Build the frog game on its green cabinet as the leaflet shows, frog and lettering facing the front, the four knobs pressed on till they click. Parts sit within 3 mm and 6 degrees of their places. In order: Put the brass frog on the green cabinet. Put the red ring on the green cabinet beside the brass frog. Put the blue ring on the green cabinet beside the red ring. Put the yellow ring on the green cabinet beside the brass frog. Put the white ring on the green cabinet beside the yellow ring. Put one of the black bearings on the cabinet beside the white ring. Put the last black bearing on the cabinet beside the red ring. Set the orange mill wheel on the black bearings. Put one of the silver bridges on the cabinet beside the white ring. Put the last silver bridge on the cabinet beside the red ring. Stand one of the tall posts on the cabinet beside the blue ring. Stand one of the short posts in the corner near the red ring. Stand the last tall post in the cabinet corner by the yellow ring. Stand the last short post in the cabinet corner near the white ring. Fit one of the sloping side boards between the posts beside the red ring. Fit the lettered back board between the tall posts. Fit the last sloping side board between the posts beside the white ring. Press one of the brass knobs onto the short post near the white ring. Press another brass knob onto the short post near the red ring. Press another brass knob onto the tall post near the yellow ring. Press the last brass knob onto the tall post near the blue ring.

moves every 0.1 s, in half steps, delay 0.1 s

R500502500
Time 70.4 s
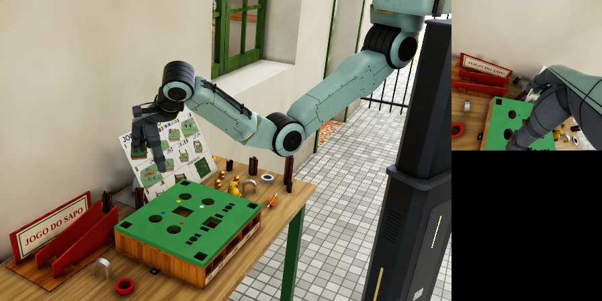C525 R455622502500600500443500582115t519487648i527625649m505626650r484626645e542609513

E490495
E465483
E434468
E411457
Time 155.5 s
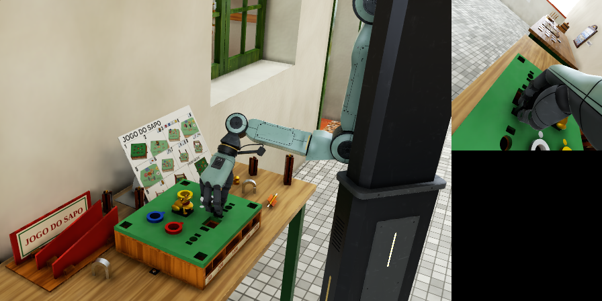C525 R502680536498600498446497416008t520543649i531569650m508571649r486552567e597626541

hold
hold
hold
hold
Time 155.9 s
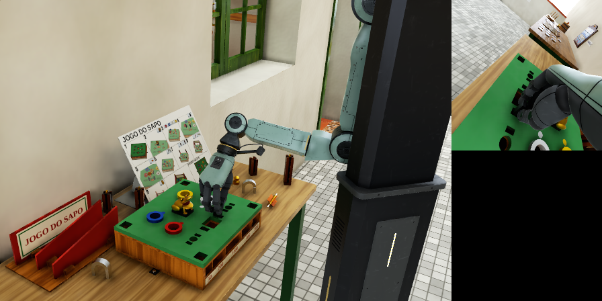C525 R502680536499600498446498416008t520543649i531569650m508571649r486552567e597627541

hold
R501502498
R501496498
R501492498
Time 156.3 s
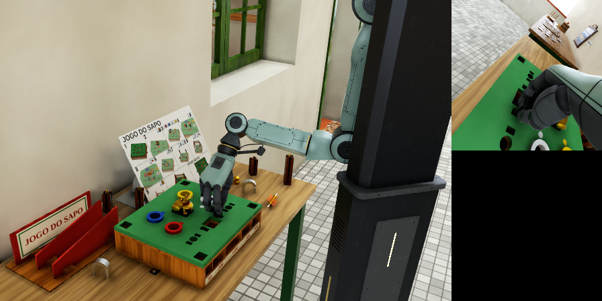C525 R502680536499600498446498416008t520543649i531569650m508571649r486552567e597627541

R500494500
hold
hold
Rt502523491i497486494
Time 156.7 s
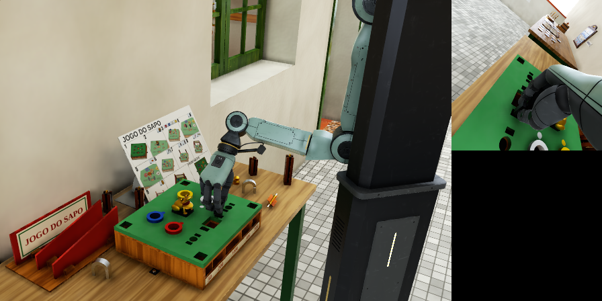C525 R502679536499600498446498416008t520543649i531569650m508571649r486552567e597627541

hold
R500500500
hold
R500500500
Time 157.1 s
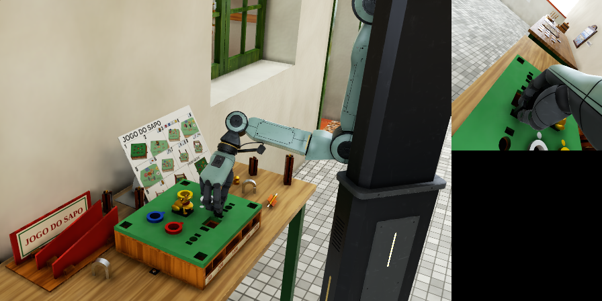C525 R502679536499600498446498416008t520542648i531569650m508571649r486552567e597627541

R500500500
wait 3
R500502503499498502500
hold
R500506503
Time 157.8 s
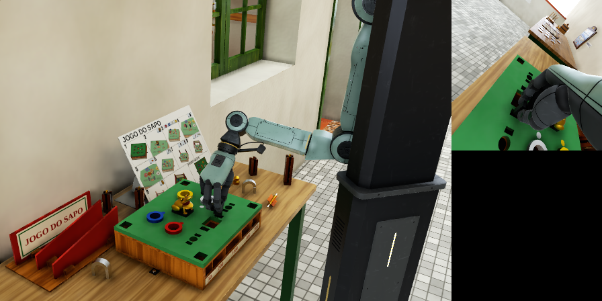C525 R502679536498600498447497415008t520542648i531569650m508571649r486552567e597627541

R502512501
R500514500
R500512500
R500512500
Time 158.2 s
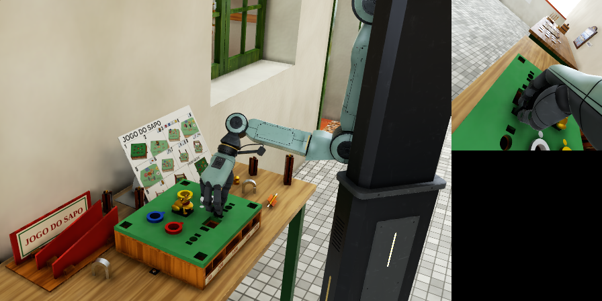C525 R502680536498600497447497415008t520542648i531569650m508571649r486552567e597627541

R500516500
R499520502
R499524502
R496498502
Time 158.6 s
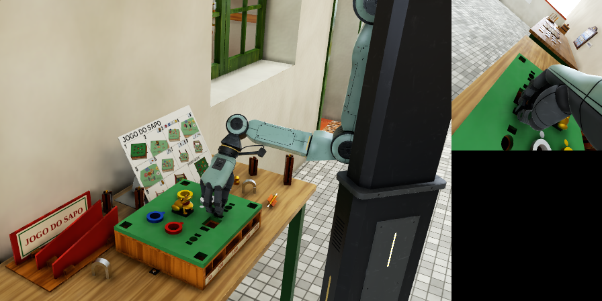C525 R502682536498600497447497415008t520542648i531569649m508571649r486552567e597626541

R496492502
hold
hold
hold
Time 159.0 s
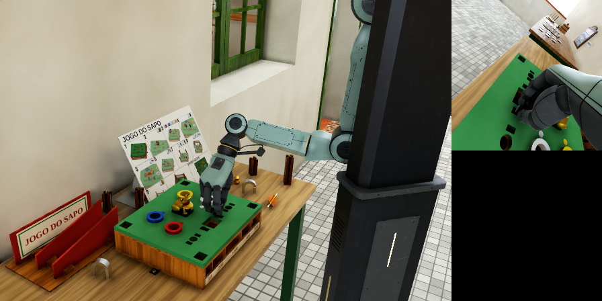C525 R502681537498600498447497415008t520542648i531569649m508571649r486552567e597627541

hold
R500492500
R500486500
R500490500
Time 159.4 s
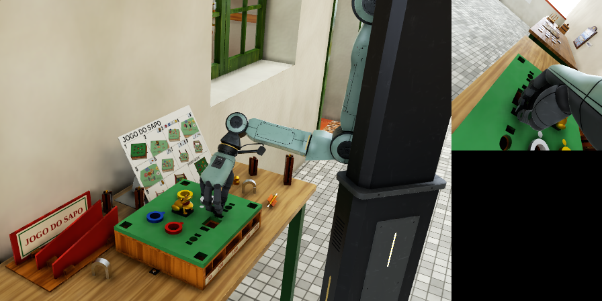C525 R502679536498600498447497415008t520542648i531569649m508571649r486552567e597627541

hold
hold
hold
hold
hold
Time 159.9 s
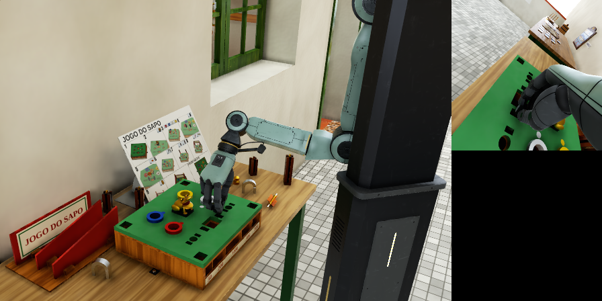C525 R502679536498600498447497415008t520542648i531569649m508571649r486552567e597627541

hold
R500502500
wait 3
R504502498
R504506498
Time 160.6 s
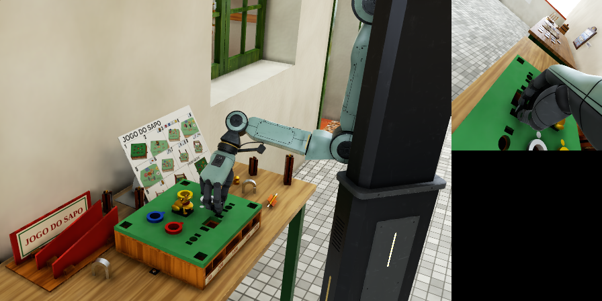C525 R502679536498600498447497415008t520542648i531569649m508571649r486552567e597627541

R503510500
R500512500
R500512500
R500512500
